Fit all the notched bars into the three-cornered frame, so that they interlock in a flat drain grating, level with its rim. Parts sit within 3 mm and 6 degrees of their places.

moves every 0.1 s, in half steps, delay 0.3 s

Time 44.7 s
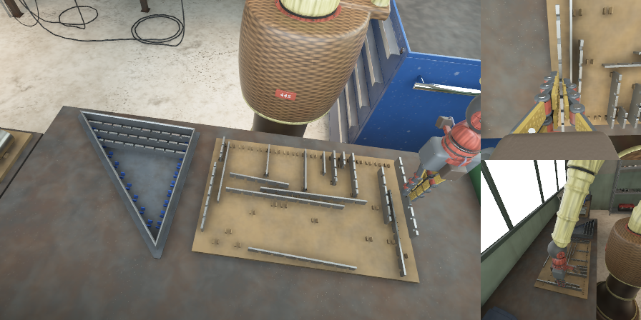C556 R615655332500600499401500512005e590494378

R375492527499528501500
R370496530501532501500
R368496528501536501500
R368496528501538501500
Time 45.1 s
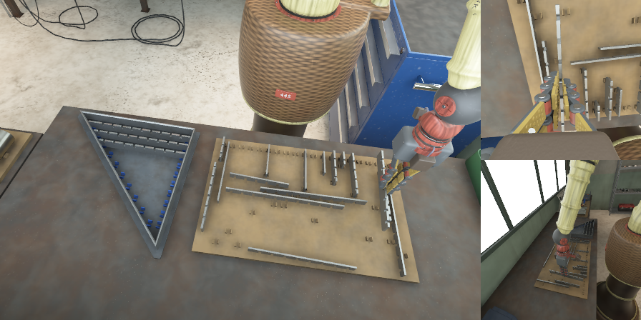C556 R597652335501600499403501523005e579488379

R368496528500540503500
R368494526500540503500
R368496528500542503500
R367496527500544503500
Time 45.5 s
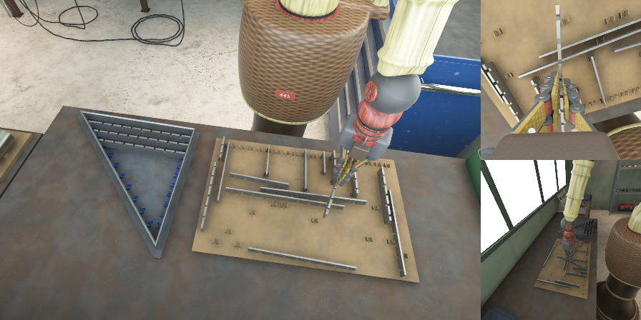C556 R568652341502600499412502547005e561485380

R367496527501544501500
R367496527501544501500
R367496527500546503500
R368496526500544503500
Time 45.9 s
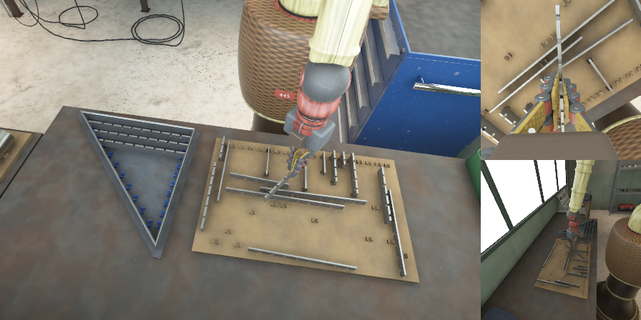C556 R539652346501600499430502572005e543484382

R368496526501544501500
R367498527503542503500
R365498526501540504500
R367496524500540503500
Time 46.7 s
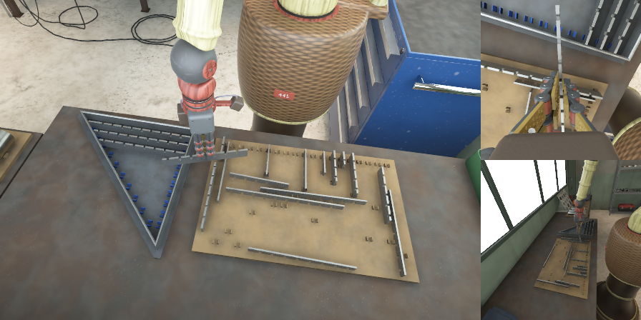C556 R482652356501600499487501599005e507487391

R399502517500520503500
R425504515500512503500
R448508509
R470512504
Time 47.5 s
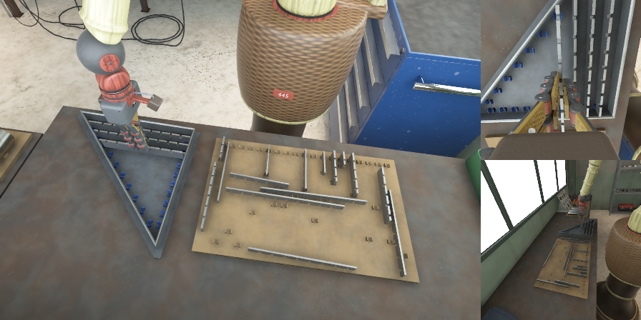C556 R441655363500600500516500599005e486497398

hold
hold
hold
R506496500
hold
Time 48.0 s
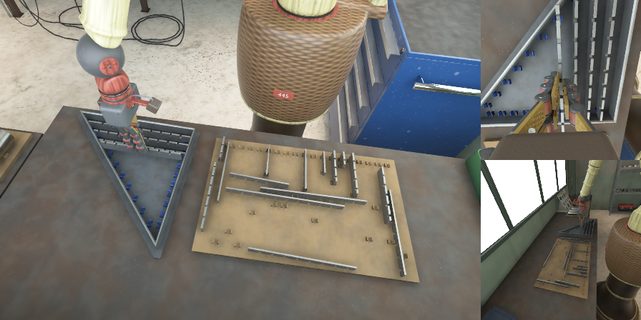C556 R440656363500600500516500599005e485498397

hold
hold
R501496501
R499502501499502501500
R500512500
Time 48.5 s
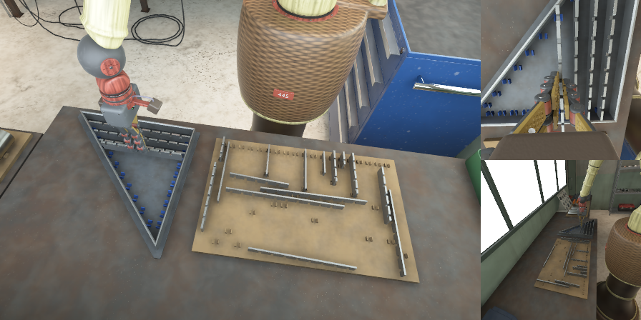C556 R441656363500600500516500599005e485498397

R501518501
R503520503
R504520501
R504518501
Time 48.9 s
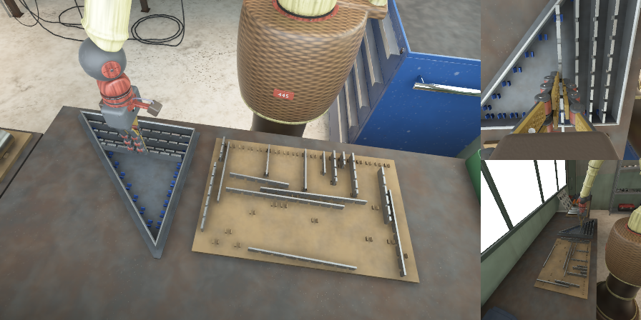C556 R440659363500600499517501599005e484499397

R504510501
R504504501
R504504501500500500510
R504502501500500500506
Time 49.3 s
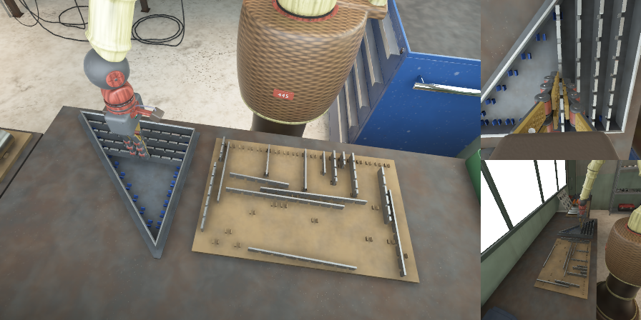C556 R440664363499600499516501599005e483503395

hold
hold
hold
hold
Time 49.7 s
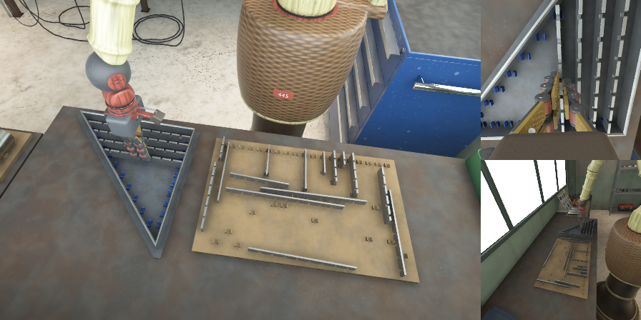C556 R440665363499600499516501599005e482504395

hold
hold
hold
hold
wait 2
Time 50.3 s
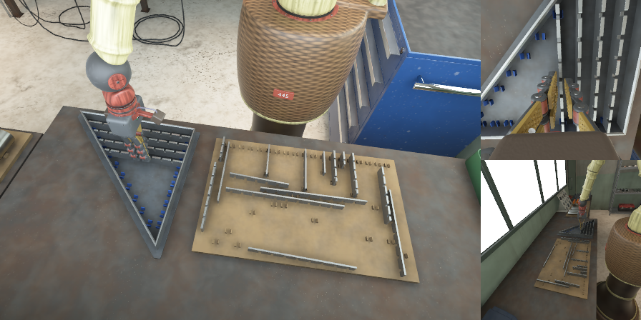C556 R441665363499600499516501599012e482504395

hold
R503482503
R506468500
R514460494500504500500
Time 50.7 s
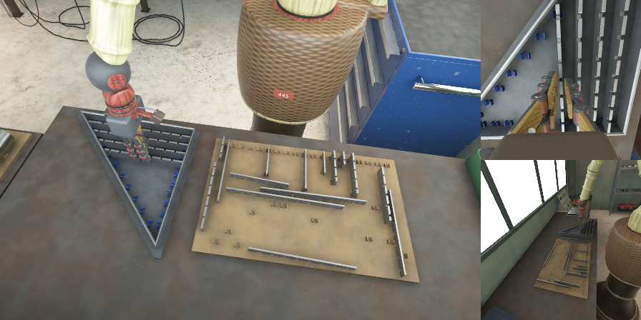C556 R440665363499600499516501599012e482504395

R528462486500512500500
R548468472500532500500
R565478461500552500500
R577486455500568500500
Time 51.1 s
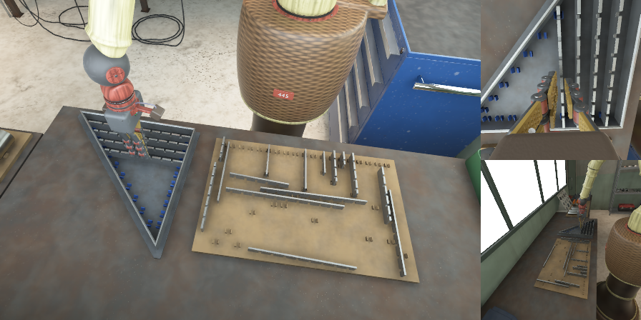C556 R442660363499600499518501598012e484500396

R578492457500580500500
R575494457499584499500
R573496457499584499500
R573496457499586499500
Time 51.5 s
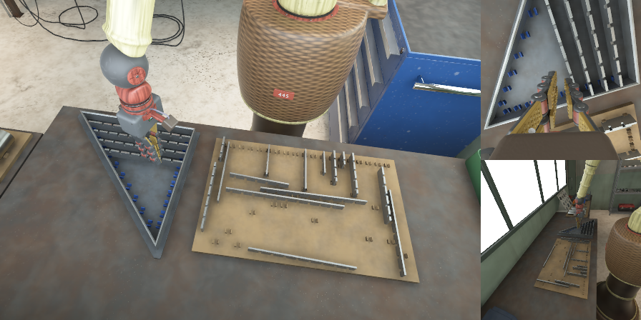C556 R454656355499600499550501586012e493495391

R574498458499584499500
R574500458500576500500
R573502460500566500500
R560506467499546499500
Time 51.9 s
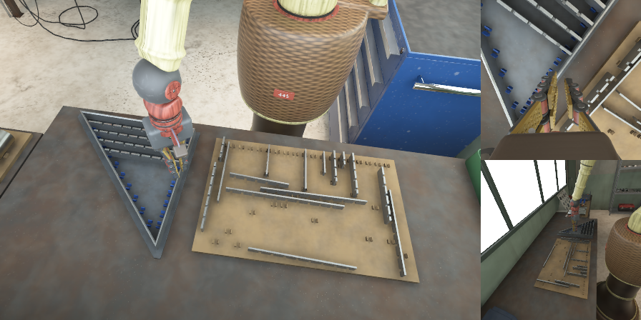C556 R470655345499600500592501540012e502494385

R543508478499528499500
R523512489499514499500
R510514496
hold
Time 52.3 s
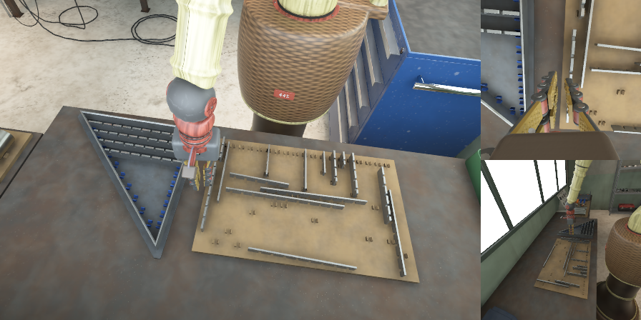C556 R485657336499600500600501494012e511495379

hold
R499496501
R500498503
hold
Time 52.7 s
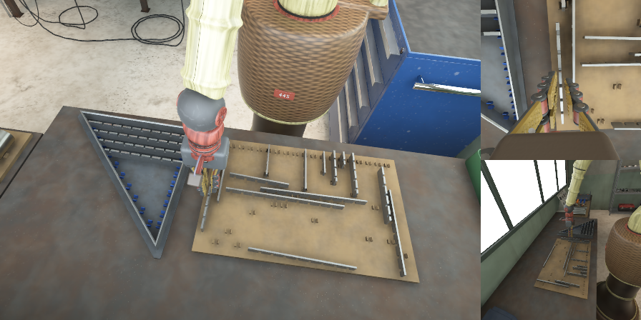C556 R489660335499600500599501487012e512497377

hold
hold
R500498503
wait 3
R501500499
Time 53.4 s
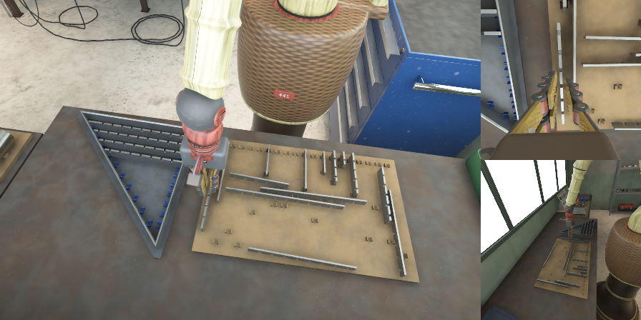C556 R488660335499600500599500488012e512497377

R501504496
R501506496
R500508500
R500514503
R501518504
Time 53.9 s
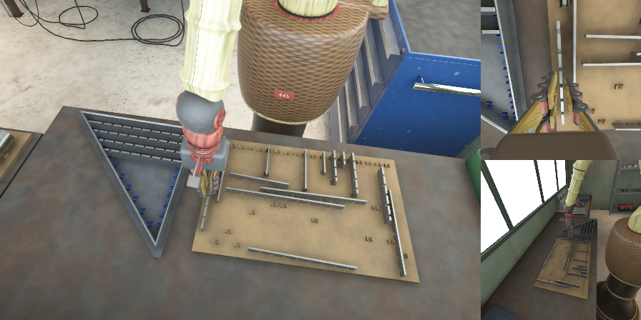C556 R488661334500600500599500487012e512498376

R501516501
R500510500
hold
hold
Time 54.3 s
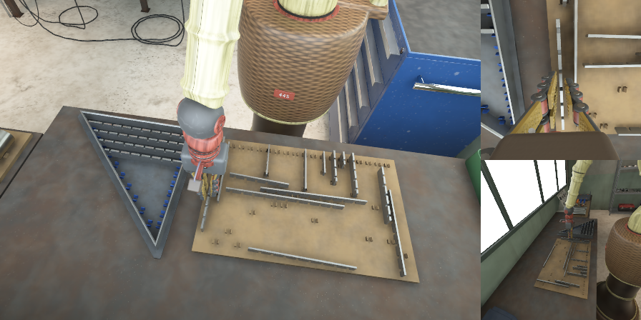C556 R488665334500600500599500487012e511501375

R503496503499500501488
hold
hold
hold
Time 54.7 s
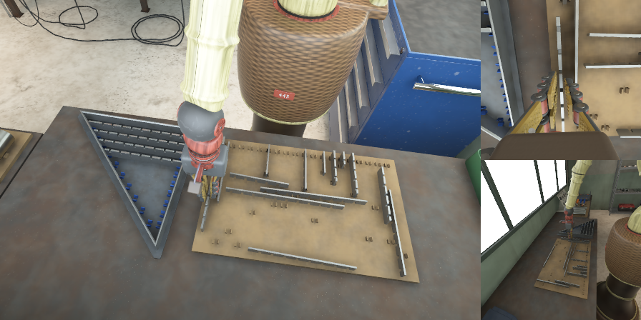C556 R488666334499600500599501487012e511502374

hold
hold
hold
hold
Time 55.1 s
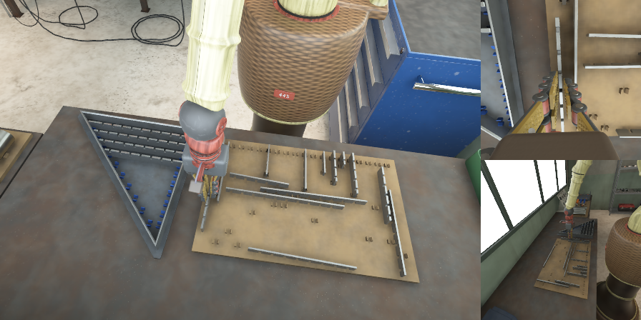C556 R489666334499600499599501487006e511502374

hold
hold
hold
hold
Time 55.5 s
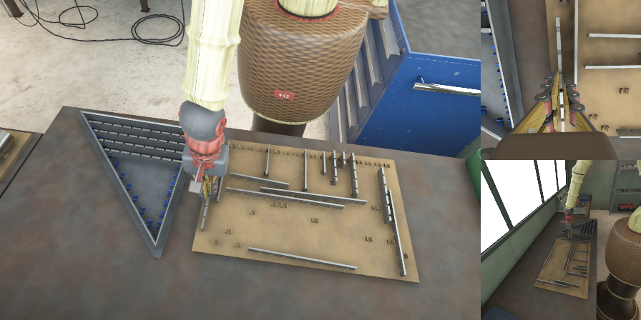C556 R488666334499600499599501487005e511502374

R500484503
R500468503
R500456500
R499452501500498500500
R489458508500492500500
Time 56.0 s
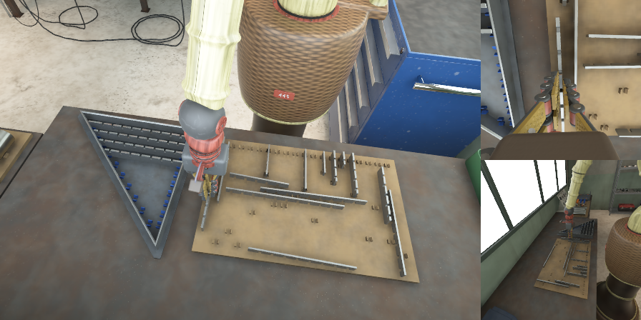C556 R488664334499600499599501488004e511501374

R470466515500484500500
R452478525501466499500
R436484532501446499500
R430490535500432500500
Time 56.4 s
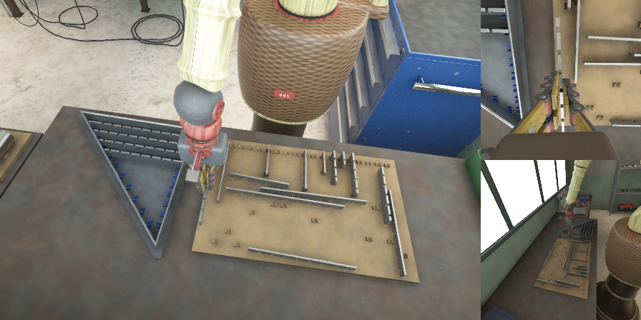C556 R487656335499600499600501492004e512494378

R432492533499424501500
R436494535499420501500
R437494533501418501500
R437496533501418501500
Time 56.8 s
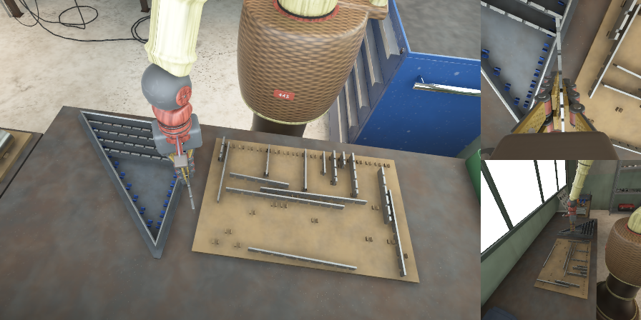C556 R473653341500600499594500533004e505493383

R435498533501420501500
R435498533501426501500
R439498532500436503500
R450502526499454501500
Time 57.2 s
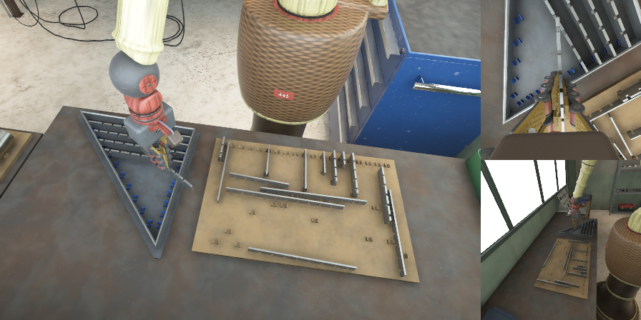C556 R458653348500600499558501581004e497494388

R464504521500470500500
R479508513501486501500
R491510506
R500506503
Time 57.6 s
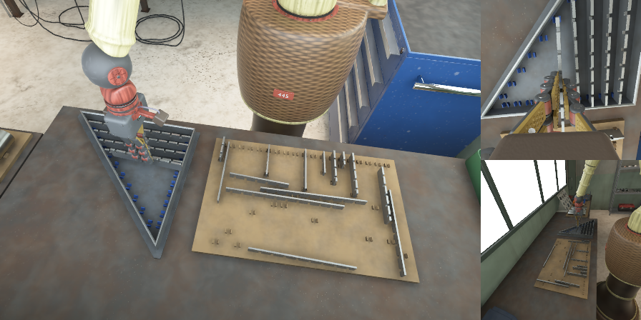C556 R445655354500600499520501598004e489497393

hold
hold
hold
hold
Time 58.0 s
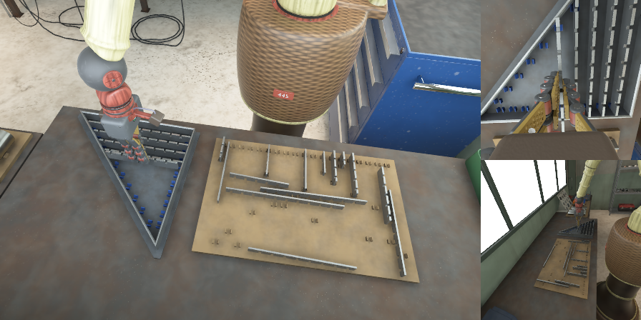C556 R443657355499600500517500599004e487499393

hold
R503494500
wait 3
R503502503
R501510501
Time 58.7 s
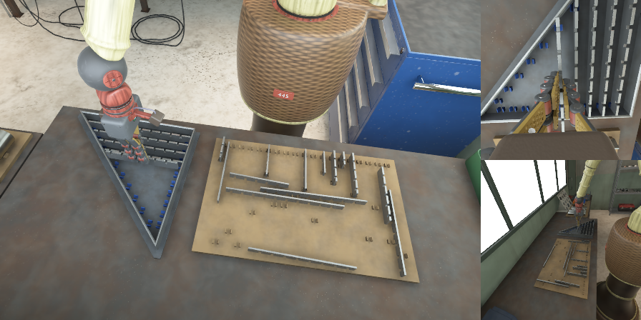C556 R443657355499600500517500599004e487499393

R501518501
R503520500
R504522501499498501500
R503520503
R503516503
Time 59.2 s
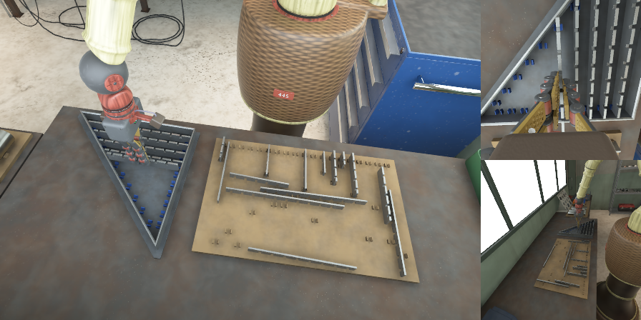C556 R443660355500600500517500599004e486502392

R503510500
R503506500
R504504501500500500510
R504500501500500500506
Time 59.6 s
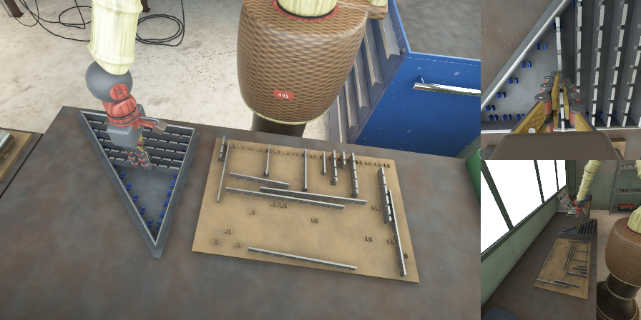C556 R443665355499600499516501599004e484505391

hold
hold
hold
hold
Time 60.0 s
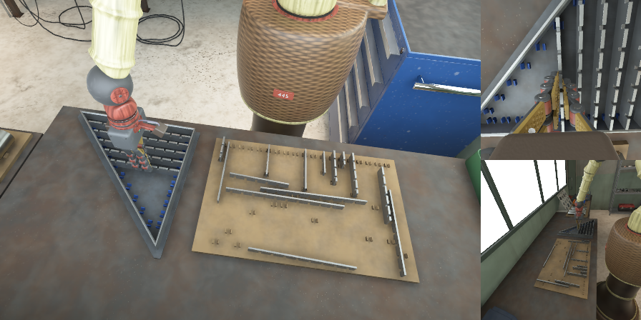C556 R443667355499600499516501599004e484507390

hold
hold
R503488503
R503480503
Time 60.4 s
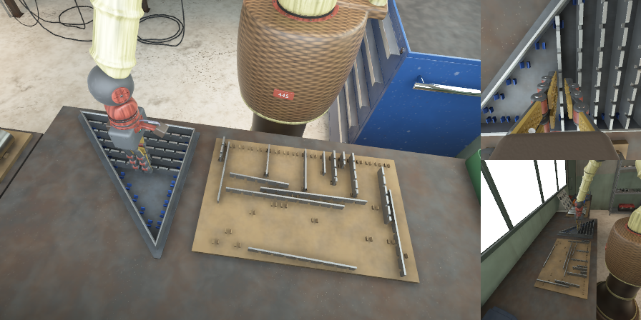C556 R443667355499600499516501599012e484507390

R503472500
R506468500
R516462499
R533464499
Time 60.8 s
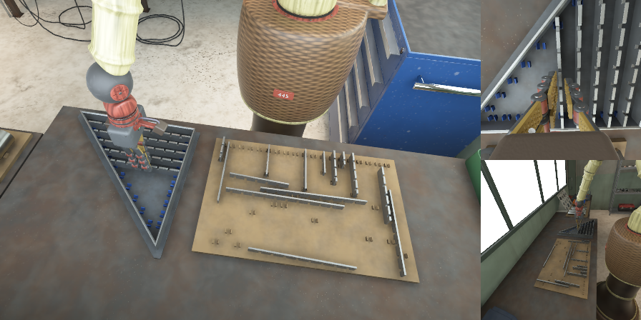C556 R443665355499600499516501599012e484505391

R557468495500494500500
R582478492500488500500
R603486488500480500500
R619492487501472499500
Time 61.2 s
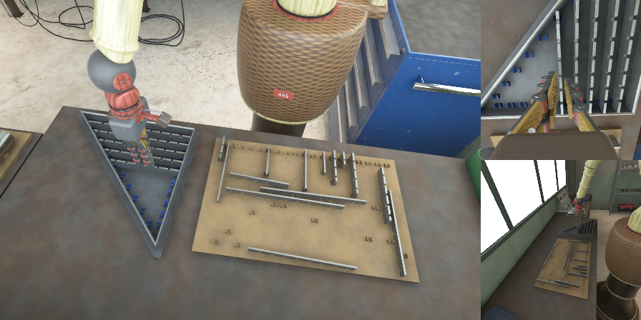C556 R448658355499600499516501599012e488499392

R625494487501468499500
R627496487499464499500
R627498487499462499500
R629498488500460497500
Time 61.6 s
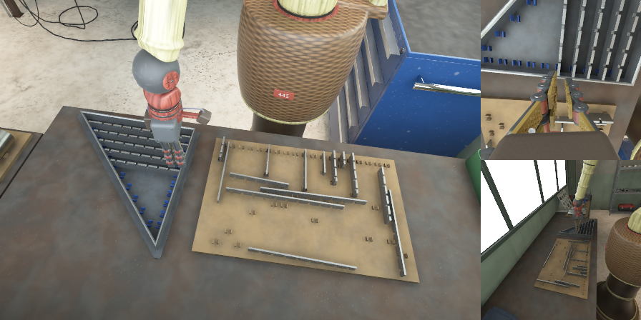C556 R471655352499600499499501600012e500493389

R627498487500458497500
R626498486499458499500
R626498486499456499500
R626496486500454497500
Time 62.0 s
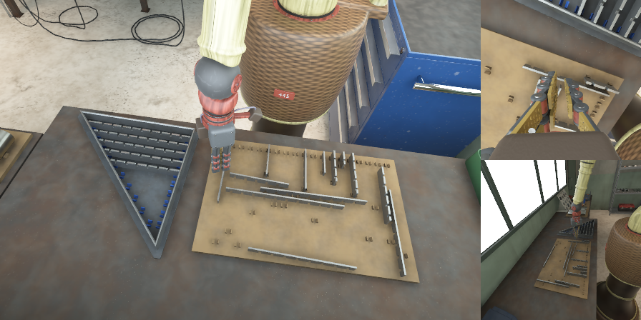C556 R498655349499600499470501596012e515489384

R626496486500454497500
R626498488500456497500
R626498488500456497500
R625498484500456497500
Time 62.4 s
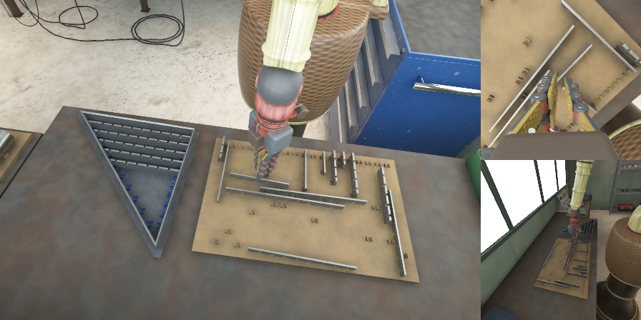C556 R526655346499600499441500581012e532487380

R625498484500458497500
R623498486500458497500
R625498487500460497500
R626498486500462497500
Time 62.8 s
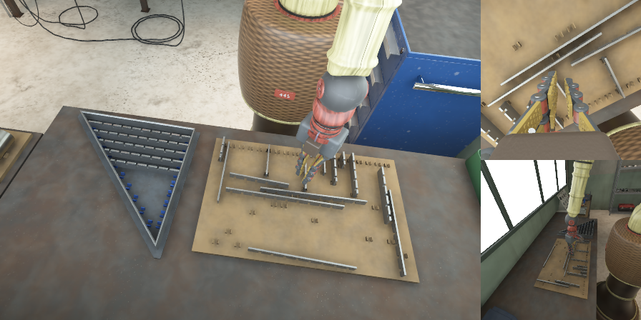C556 R553655343499600499418500557012e551487378

R625498484500466497500
R620498486500470497500
R606500485500476497500
R589502488500480497500
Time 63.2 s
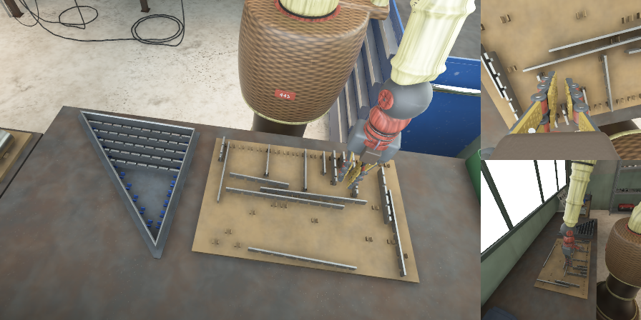C556 R581655340499600499405499532012e569488377

R567504491
R547508496
R525512497500500497500
R511514500
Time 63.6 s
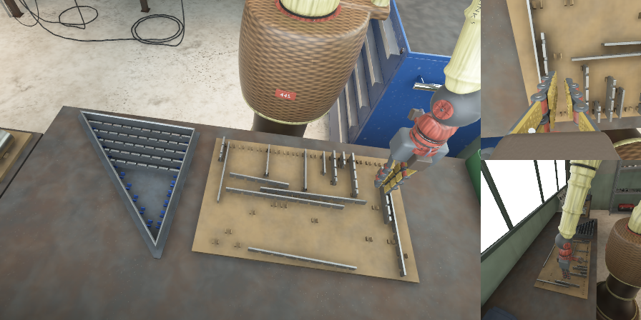C556 R603656338499600499401499515012e583491378

R503508500
hold
R499496501
hold
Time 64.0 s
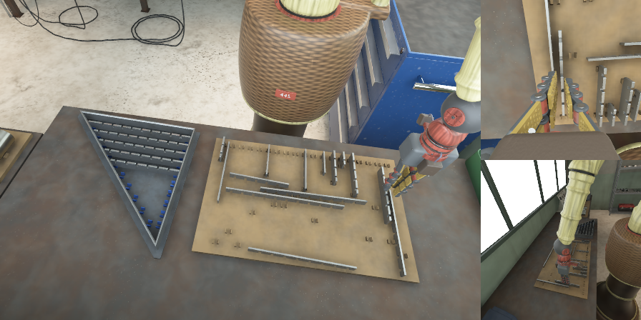C556 R608659337500600500401500515012e588495377

hold
hold
R497496503
R494496503
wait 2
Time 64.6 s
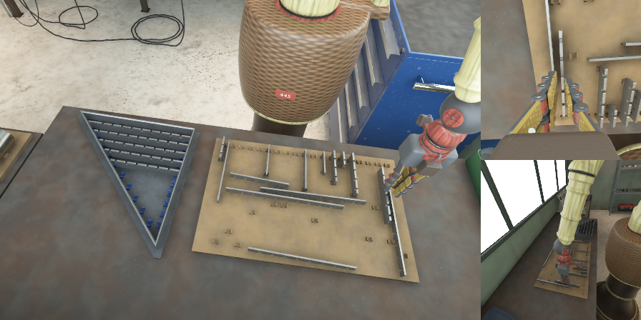C556 R608660337500600500401500515012e588495377

hold
R500506503
R500516503
R499518504
R499512501
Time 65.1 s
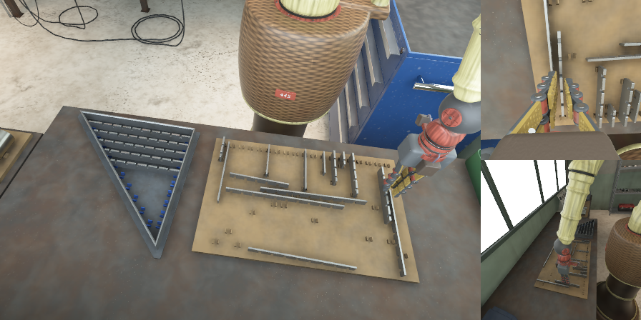C556 R607659337500600500401500515012e587495377

R499508501
R497504503
R497500503
R499498501
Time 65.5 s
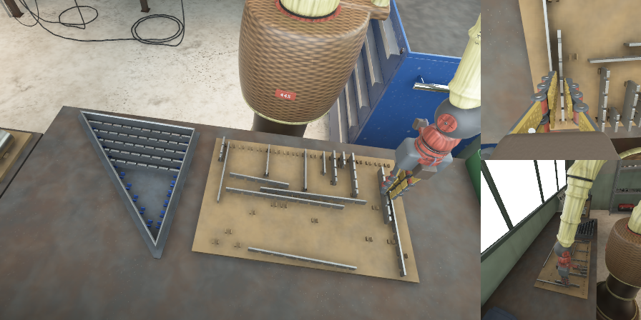C556 R608663337500600500401500515012e588498375

R500498503499500499488
R500496503
hold
hold
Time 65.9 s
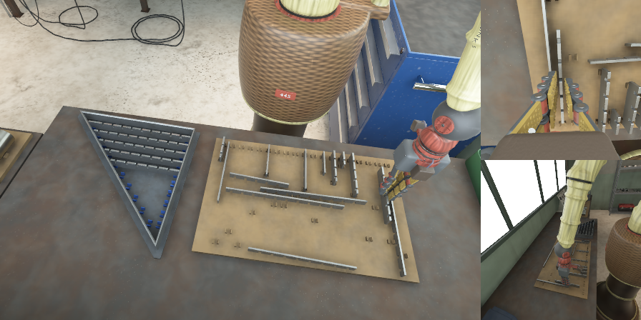C556 R607665337500600500401500515012e588499374

hold
hold
hold
hold
